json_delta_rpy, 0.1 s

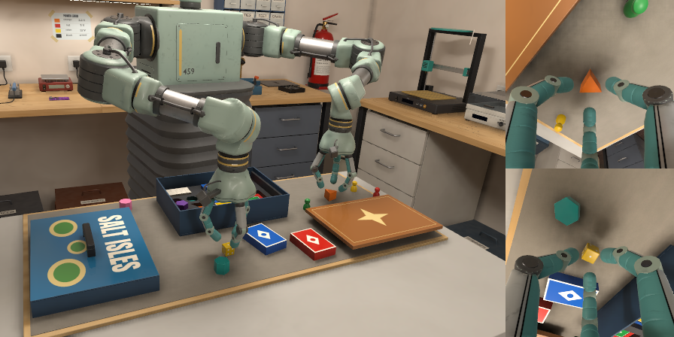R 592 -191 52, 0 0 -100, -99 11 0, 31, tips 0 -24 147, 20 12 146, -21 12 146. L 490 196 56, 0 0 -100, -37 -93 0, 45, tips 0 30 147, 26 -16 147, -26 -15 147. Base. Camera 1250 -615 501, -76 54 -36, 56 82 6

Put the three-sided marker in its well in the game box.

{"right": {"position": {"x": 0.3, "y": 0.0, "z": -2.3}, "rotation": {"roll": 0.0, "pitch": 0.0, "yaw": 0.3}}, "left": {"position": {"x": 0.2, "y": -0.1, "z": -2.4}, "rotation": {"roll": 0.0, "pitch": 0.0, "yaw": 0.2}, "grip": 0.30, "thumb": {"thumb_x": 0.0, "thumb_y": -4.0, "thumb_z": 0.0}, "index": {"index_x": -3.4, "index_y": 2.4, "index_z": 0.0}, "middle": {"middle_x": 3.0, "middle_y": 2.1, "middle_z": 0.1}}}
